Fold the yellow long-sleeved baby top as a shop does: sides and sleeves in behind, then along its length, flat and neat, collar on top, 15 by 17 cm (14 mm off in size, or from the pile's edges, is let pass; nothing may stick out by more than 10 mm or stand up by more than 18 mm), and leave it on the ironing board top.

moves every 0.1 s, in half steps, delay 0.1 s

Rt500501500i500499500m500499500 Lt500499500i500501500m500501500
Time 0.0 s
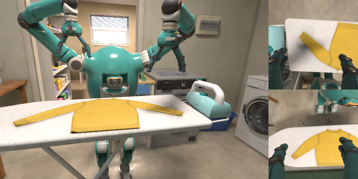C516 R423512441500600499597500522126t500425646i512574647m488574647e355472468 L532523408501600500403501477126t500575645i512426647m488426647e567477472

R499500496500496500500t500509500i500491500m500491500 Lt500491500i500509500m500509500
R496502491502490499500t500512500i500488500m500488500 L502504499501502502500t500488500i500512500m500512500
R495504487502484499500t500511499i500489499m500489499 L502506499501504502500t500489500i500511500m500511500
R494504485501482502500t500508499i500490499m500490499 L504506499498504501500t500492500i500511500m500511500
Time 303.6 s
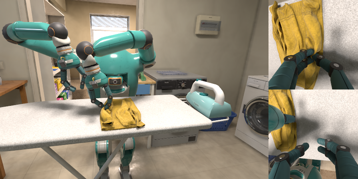C516 R434545411523597504404524484020t500481645i512518646m488518646e353490441 L468563399527596504405528488000t500505646i512494647m488496647e508493445

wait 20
L498500501501500502500
L498498501500500504500t500478487i500516492m500516491
L497498499500500504500t500495495i500503497m500502497
L496496500500500504500t500509499i500493499m500491499
L493498498498500507500t500511500i500491500m500489500
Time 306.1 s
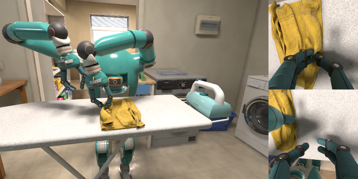C516 R434545411523597504404524484020t500481645i512518646m488518646e353490441 L467563399525597504404525488000t500506646i512494647m488496647e509493445

L493496498498500507500t500512501i500490501m500489501
L496496500499500509500t500505500i500495500m500494500
L496492500499500509500i500498500m500498500
L497484499498500511500t500499500e519484505
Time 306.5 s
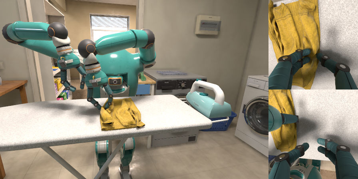C516 R434546411524597504404524484020t500481645i512518646m488518646e353490441 L466562399520598503403520488016t500517646i512485646m488484647e511492445

L498476501497500514500m500501500
L500472500498500511500i500501500
L503474501500500511500
L506472500500498511500
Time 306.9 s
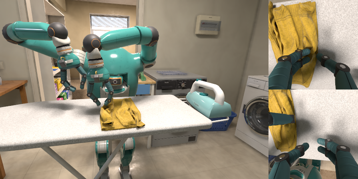C516 R434546411524597504404524484020t500481645i512518646m488518646e353490441 L465558399512599502401512488015t500516646i512484646m488485646e515489446

L511470500497498510500
L514472503497500510500
L521476505499500509500
L537478507499498509500
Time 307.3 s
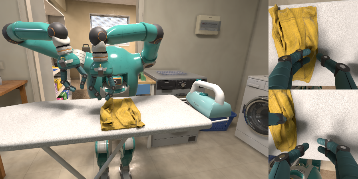C516 R434545411524597504404524484020t500481645i512518646m488518646e353490441 L467552399504600500401504487014t500516646i512485646m488485646e522485447

L555480509499498509500
L575482512500500511500
L589486515500500511500e596488532
L596488516499500509500e596490538
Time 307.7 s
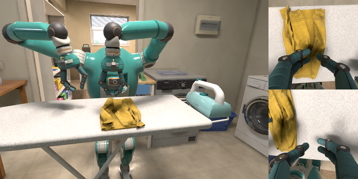C516 R434545411524597504404524484020t500481645i512518646m488518646e353490442 L478547401497600499401497487014t500516646i512485646m488485646e536483451

L596490516499498509500e593498541
L591494514499498509500e585504542
L582500511499500509500
L575500510499500509500
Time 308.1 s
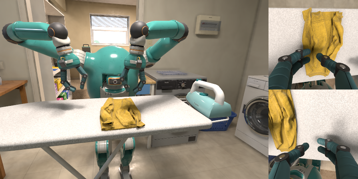C516 R434546411524597504404524484020t500481645i512518646m488518646e353490442 L496546405490600498402490486014t500516646i512485646m488485646e556482460

L570500509499498509500
L564498510499498509500
L559500509499500509500
L555500509499500509500
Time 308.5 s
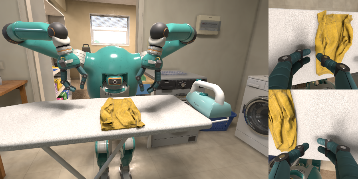C516 R434545411524597504404524484020t500481645i512518646m488518646e353490442 L513545407482598497403482485014t500516646i512485646m488485646e570485468

L550500507499500509500
L543500505499500509500e529508530
L536500503499498509500
L520500503
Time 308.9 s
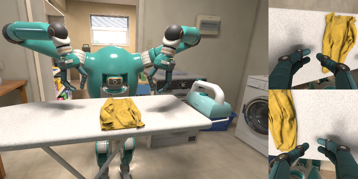C516 R434545411524597504404524484020t500481645i512518646m488518646e353490442 L523545409476597496404476485014t500516646i512485646m488485646e578488475

hold
hold
hold
hold
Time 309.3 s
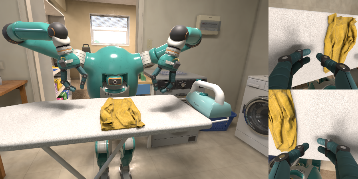C516 R434545411524597504404524484020t500481645i512518646m488518646e353490442 L526545409473596496405473485014t500516646i512485646m488485646e580489476

L485500495t500501500i500498500m500498500
L469500491499500503500
L456500487
L454502486t500501500
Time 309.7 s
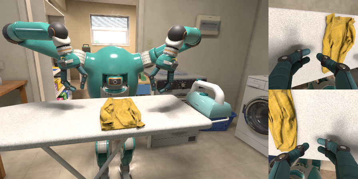C516 R434545411523597504404524484020t500481645i512518646m488518646e353490441 L523545408473596496405472485016t500517646i512484646m488484646e578489475

L450504487501500502500
L447504486
L446504482499500503500e468492472
L444506483499500503500
